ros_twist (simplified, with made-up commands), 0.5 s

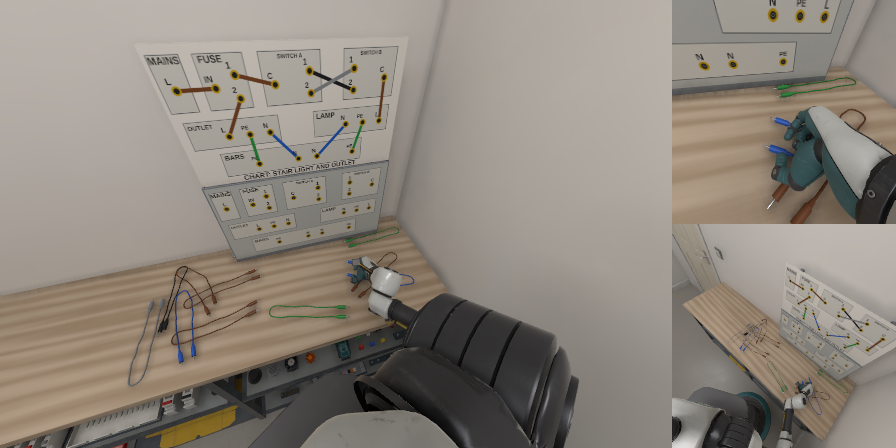R 371 -452 19, 45 28 -85, 52 -85 0, 11, tips 17 28 106, 18 66 108, 6 44 75, -10 40 66, -21 39 60. Base. Head -43 43. Camera 50 -62 750, 54 -50 -68, -68 -73 0

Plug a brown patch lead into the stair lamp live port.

twist: {linear: {x: 0.003, y: 0.001, z: -0.035}, angular: {x: 0.01, y: -0.01, z: -0.06}}
gripper: {position: 0.011}
thumb: {thumb_x: 0.000, thumb_y: 0.000, thumb_z: 0.000}
index: {index_x: 0.000, index_y: 0.000, index_z: 0.000}
middle: {middle_x: 0.000, middle_y: 0.000, middle_z: 0.000}
ring: {ring_x: 0.000, ring_y: 0.000, ring_z: 0.000}
little: {little_x: 0.000, little_y: 0.000, little_z: 0.000}
cmd_vel: {linear: {x: 0.000, y: 0.000}, angular: {z: 0.000}}
head: {pan: 0.00, tilt: 0.00}
